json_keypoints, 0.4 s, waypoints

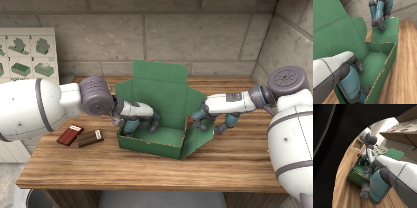R 684 -199 910, 1 31 -95, -2 95 31, 0, tips 25 45 133, 29 67 133, 9 57 79. L 679 -1 828, -6 -10 -99, -84 55 -1, 35, tips 24 -20 138, 23 -96 140, 8 -54 93. Base. Camera 236 -166 1379, 73 20 -65, 25 -97 -1
{"right": {"points": [682.9, -235.9, 1024.3, 683.7, -208.5, 907.0, 683.3, -189.5, 913.1], "thumb": [24.7, 45.4, 132.7], "index": [28.6, 66.7, 132.7], "middle": [8.7, 57.3, 78.7]}, "left": {"points": [685.7, 11.6, 946.9, 655.6, 14.3, 827.6, 701.7, -16.0, 828.0], "thumb": [24.4, -19.6, 137.5], "index": [23.2, -96.2, 140.3], "middle": [8.2, -54.0, 92.5]}, "base": [0.0, 0.0, 0.000]}

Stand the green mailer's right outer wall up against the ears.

{"right": {"points": [684.7, -153.2, 1048.6, 684.9, -158.7, 928.3, 684.6, -138.7, 929.0], "thumb": [26.0, 58.6, 126.2], "index": [29.5, 60.6, 129.0], "middle": [8.9, 55.8, 78.0]}, "left": {"points": [686.8, 10.5, 928.2, 651.2, 17.3, 809.8, 702.4, -16.1, 808.3], "thumb": [22.4, -19.2, 137.5], "index": [20.2, -107.8, 143.6], "middle": [7.8, -53.6, 93.2]}}
